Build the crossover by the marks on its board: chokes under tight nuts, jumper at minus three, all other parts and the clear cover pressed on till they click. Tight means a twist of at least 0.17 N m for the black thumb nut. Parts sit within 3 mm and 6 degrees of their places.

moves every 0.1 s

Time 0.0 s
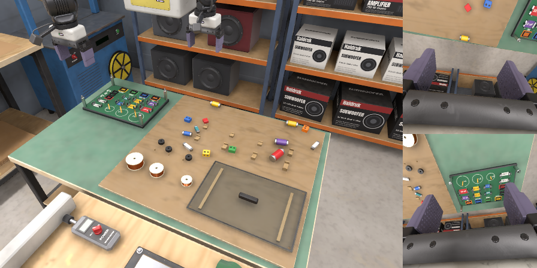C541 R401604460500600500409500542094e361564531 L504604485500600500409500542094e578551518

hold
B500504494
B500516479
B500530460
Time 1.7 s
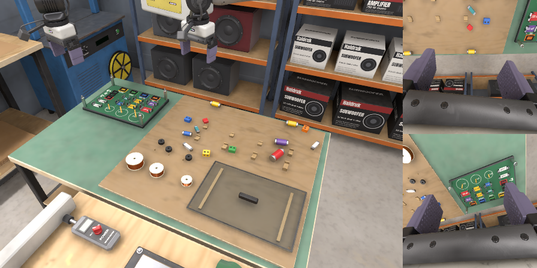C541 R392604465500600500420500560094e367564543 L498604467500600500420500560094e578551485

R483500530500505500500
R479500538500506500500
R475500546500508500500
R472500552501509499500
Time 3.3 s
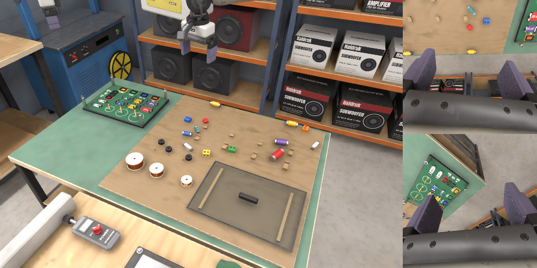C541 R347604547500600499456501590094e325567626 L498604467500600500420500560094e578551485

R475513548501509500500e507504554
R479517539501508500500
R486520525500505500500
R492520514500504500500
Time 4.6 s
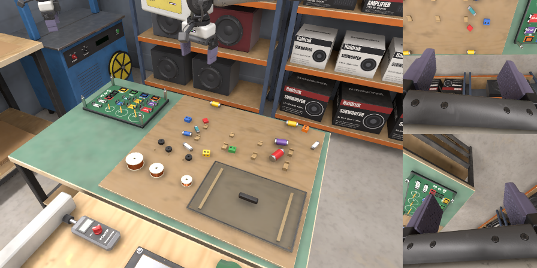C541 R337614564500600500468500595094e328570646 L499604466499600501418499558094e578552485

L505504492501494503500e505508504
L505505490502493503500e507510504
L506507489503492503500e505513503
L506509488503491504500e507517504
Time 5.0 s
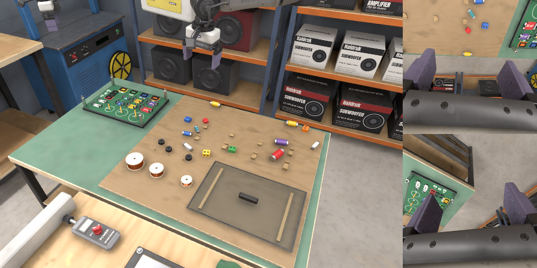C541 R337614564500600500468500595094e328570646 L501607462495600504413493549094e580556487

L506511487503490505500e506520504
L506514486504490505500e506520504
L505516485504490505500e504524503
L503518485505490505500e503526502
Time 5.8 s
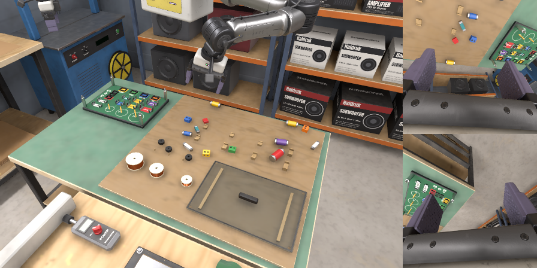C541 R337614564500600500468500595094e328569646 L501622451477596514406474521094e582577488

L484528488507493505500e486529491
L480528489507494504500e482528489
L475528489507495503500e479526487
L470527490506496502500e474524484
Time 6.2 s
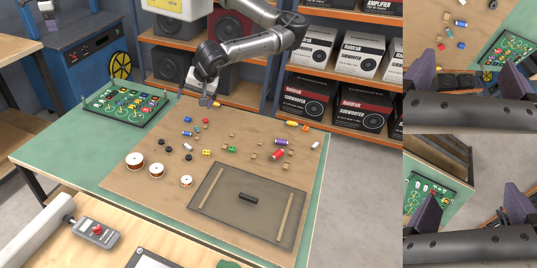C541 R337614564500600500468500595094e328569646 L492634446470593522406467510094e575588483

L467525491505498501500e471521483
L464523492504499500500e468517482
L462520492503500500500e465512481
L461517492502500499500e463508480
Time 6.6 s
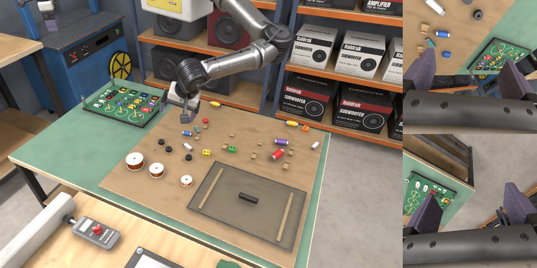C541 R337614564500600500468500595094e328569646 L477643442470591527406467508094e562596475

L461513492501501497500e462502480
L462510492500502496500e461498480
L464507491498502495500e461493481
L466504489496502494500e462490483
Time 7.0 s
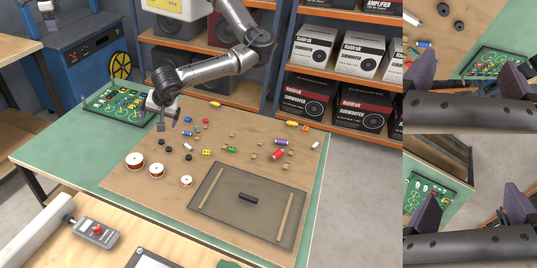C541 R337614564500600500468500595094e328570646 L462647439476593527404473510094e546596467

L469500488495503494500e462486484
L471497487494503494500e464483486
L475494486493502494500e467481488
R500500500 L478492485493501494500e470479490
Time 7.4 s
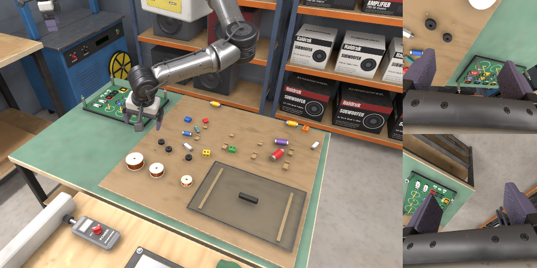C541 R337614564500600500468500595094e328569646 L452646434485597521403481515094e531589461

L481490484493501494500e472479492
L484488484492501494500e474479493
L486487484492500494500e477479495
L489488485492500495500e480480496
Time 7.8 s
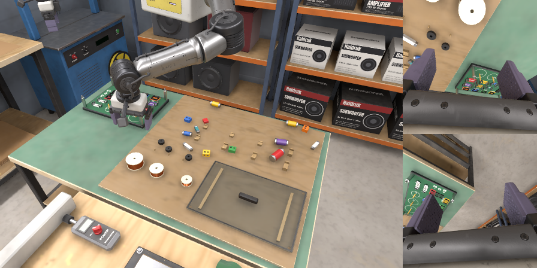C541 R337614564500600500468500595094e328570646 L445641426494599510402493517094e520580458

L491488486493500496500e484482498
L493488488494500497500e486485498
L495490489495500497500e489489499
L497492492496500498500e492491499
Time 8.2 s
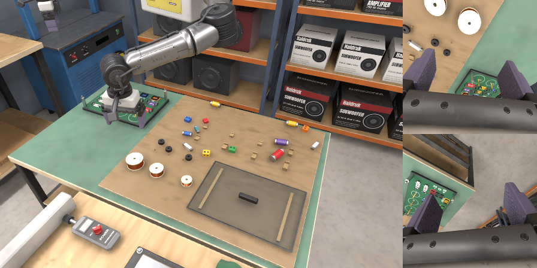C541 R337614564500600500468500595094e328570646 L442637421499600502402499518094e514574457

L498494495e494493499
L499497497499500499500
hold
hold
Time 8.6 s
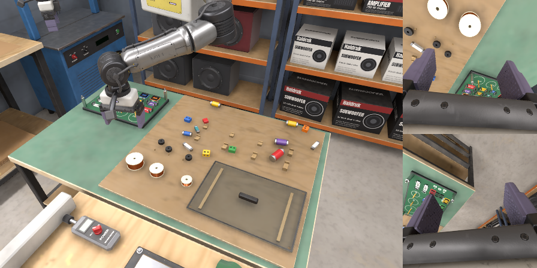C541 R337614564500600500468500595094e328570646 L442635420500600500402500517094e513572457

L500508501500497500482
L499518501500493500500
L499530501500488500500
L500538500500484500500
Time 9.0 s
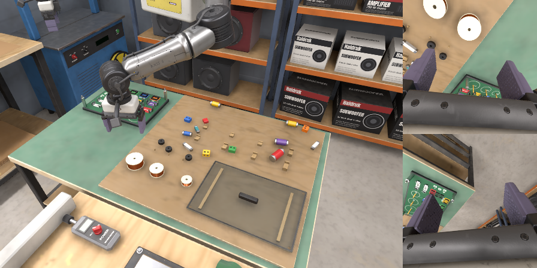C541 R337614564500600500468500595094e328570646 L441644420500600500400500505089e511576457

L501547500500481500500
L500551500499480500500e489524504
L500549501499480501500e489523504
L500543500499482501500e490521505
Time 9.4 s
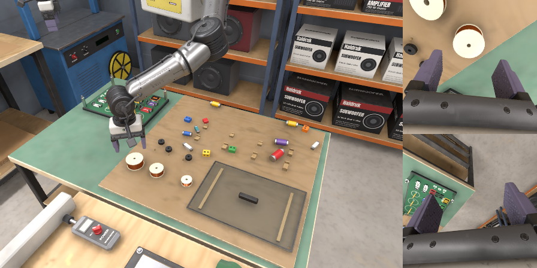C541 R337614564500600500468500595094e328570646 L441664420500600500403500477076e507585459

L501534500500486500500
L500524500500491500500
L499512500500495500500
hold
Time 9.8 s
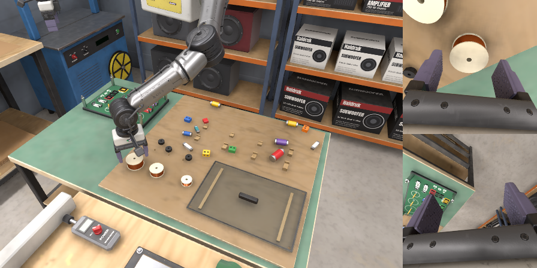C541 R337614564500600500468500595094e328569646 L442672420500600500406500466076e504592460

L500500500
hold
hold
L500504500
L501509501
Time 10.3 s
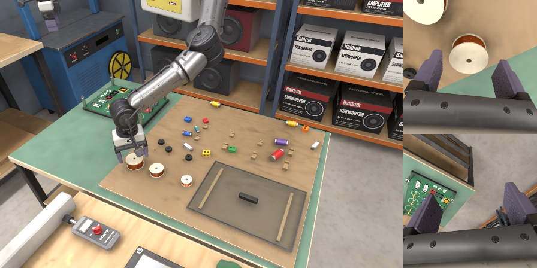C541 R337614564500600500468500595094e328569646 L442673420500600500406500466076e504592460

L501513501
L501514501
L500511500
L500508500
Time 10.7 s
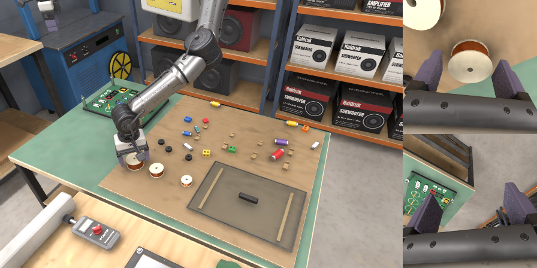C541 R337614564500600500468500595094e328569646 L442678421500600500406500466076e502595461

L500504500
hold
hold
L500500499500500500460
L500500499500500500460
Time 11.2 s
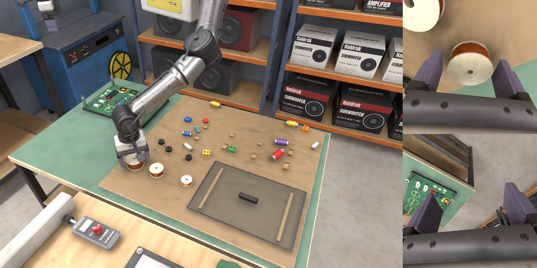C541 R337614564500600500468500595094e328569646 L442679421500600500406500466076e502596462

L500500500500500500460
hold
L500500500500500500460
L500500500500500500460
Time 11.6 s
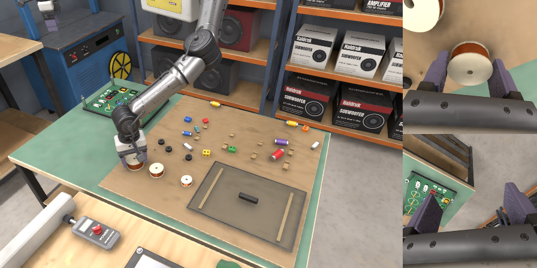C541 R337614564500600500468500595094e328569646 L442679421500600500406500466060e502596462

L500500500500500500490
L500500500500500501490
L500500500500500501490
L500500500500500500500
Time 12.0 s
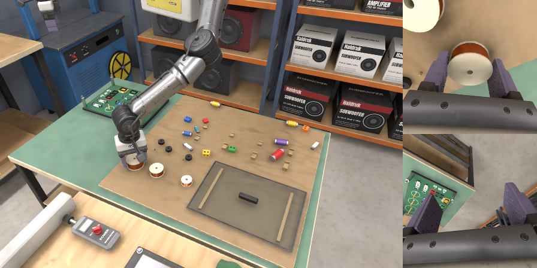C541 R337614564500600500468500595094e328569646 L442679421500600500406500466059e502596462

hold
hold
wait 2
L500490501
L499479502
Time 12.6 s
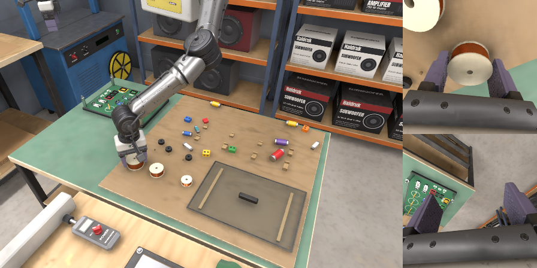C541 R337614564500600500468500595094e328569646 L442678421500600500406500466059e503595462

L498464505e513476492
L497455513500498500500
L495454529500496500500
L493461545500494500500
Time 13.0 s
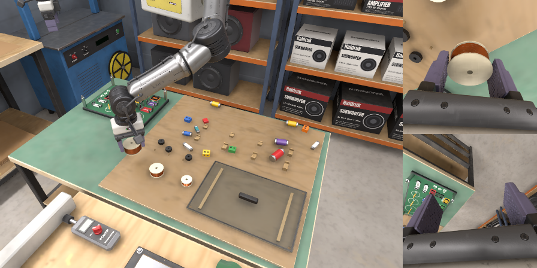C541 R337614564500600500468500595094e328569646 L441662427500600499407500463059e510585459

L491475557501494500500
L489487563501493500500e506492499
L489496566501493500500e498495499
L489499566500493500500
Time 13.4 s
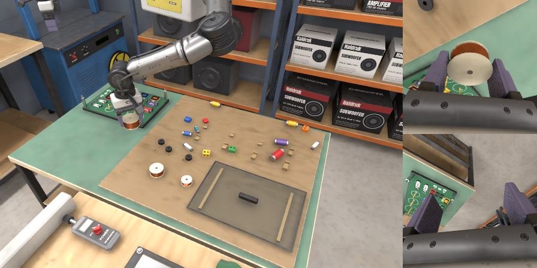C541 R337614564500600500468500595094e328569646 L436656451500600499411499455059e513581458

L489500566500493500500
L489501565501493500500
L490506559501494500500
L492511550501495500500
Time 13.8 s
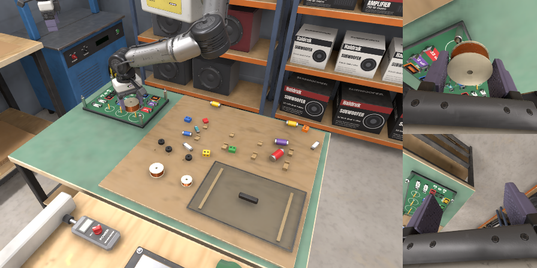C541 R337614564500600500468500595094e328570646 L432657477500600499416500446059e507584458

L495515534500496500500e483511504
L497516520500497500500e488510504
L499511507e495505502
L499504502
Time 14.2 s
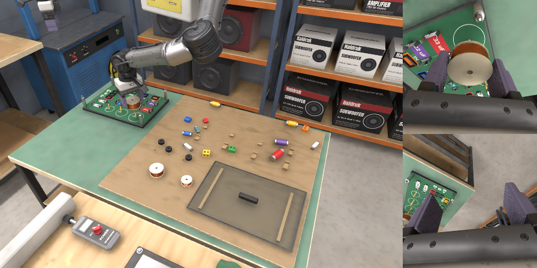C541 R337614564500600500468500595094e328569646 L430663487500600500418500443059e502588460

hold
hold
L500498500
hold
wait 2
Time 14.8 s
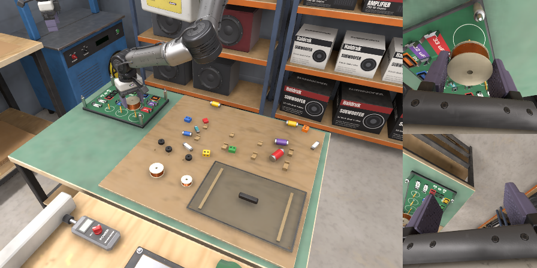C541 R337614564500600500468500595094e328569646 L430663487500600500418500443059e502588460

L501502499
L502506499
L502508500
L500507500
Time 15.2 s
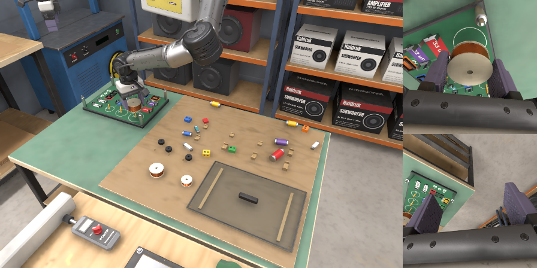C541 R337614564500600500468500595094e328569646 L431666487500600500418500443059e502589460

L499507500
L500507500
hold
hold
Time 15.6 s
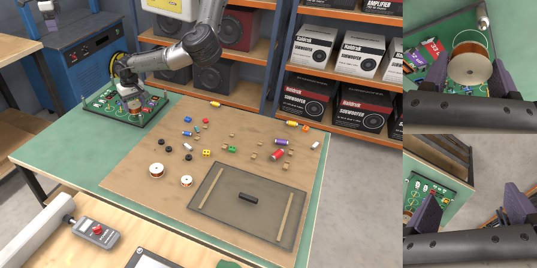C541 R337614564500600500468500595094e328569646 L431669487500600500418500443059e502591460

hold
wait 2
L500505499
L500512499
L500517500
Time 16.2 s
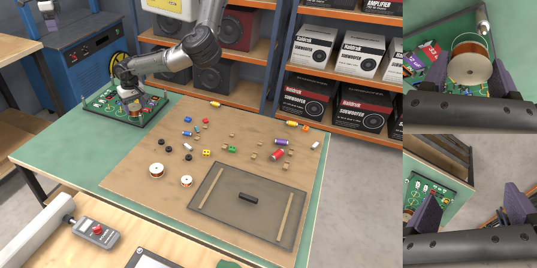C541 R337614564500600500468500595094e328569646 L431672487500600500418500443059e501593461

L500516500
L500513500
L499509500
hold
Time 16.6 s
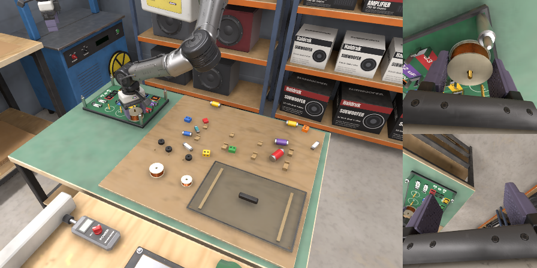C541 R337614564500600500468500595094e328569646 L431677487500600500418500443059e501596462

hold
L500500500
hold
L500501500500500500510
L500501500500500500507
hold
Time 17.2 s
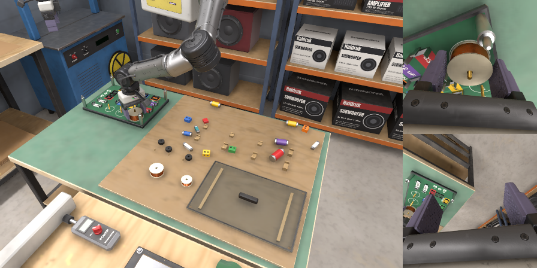C541 R337614564500600500468500595094e328569646 L431678487500600500418500443069e500596462

hold
hold
hold
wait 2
L500490500e501492497
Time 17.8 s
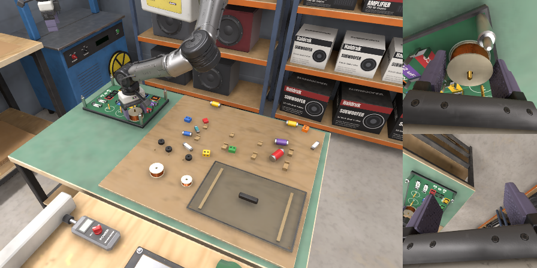C541 R337614564500600500468500595094e328569646 L431678487500600500418500443066e500597462

L501479499500499500474e504485495
L508469490500496500500e514481493
L518468480500492500500e527479492
L531475467500486500500e541482493
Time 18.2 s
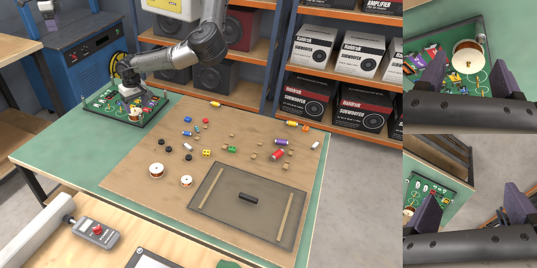C541 R337614564500600500468500595094e328569646 L436665482500600500423499437062e506590460

L540484457500480500500e549485496
L545493452500478500500e553487499
L546497451500478500500
L546500451500478500500
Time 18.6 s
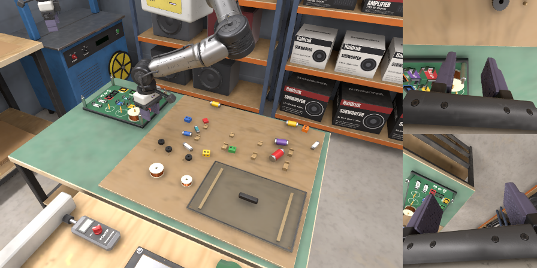C541 R337614564500600500468500595094e328570646 L454663463500600500446500416040e527584459

L545500451500478500500
L546501450500477500500e537493508
L546501450500477500500e531493508
L546503451500478500500e527494508
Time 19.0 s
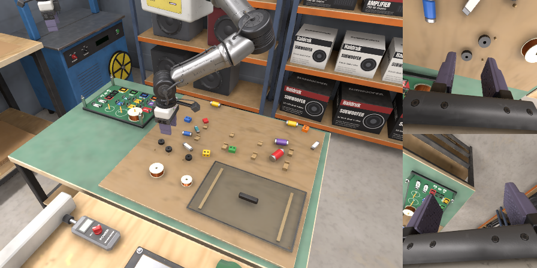C541 R337614564500600500468500595094e328570646 L473663442499600500475500403040e543582463

L544508453500479499500
L537518460500480499500
L528526469499482500500
L517529482499486500500
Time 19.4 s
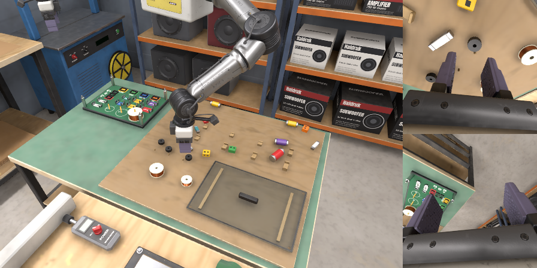C541 R337614564500600500468500595094e328569646 L487671427500600500502500400040e548583465

L508525492499491500500
L502515498500495500500
hold
hold
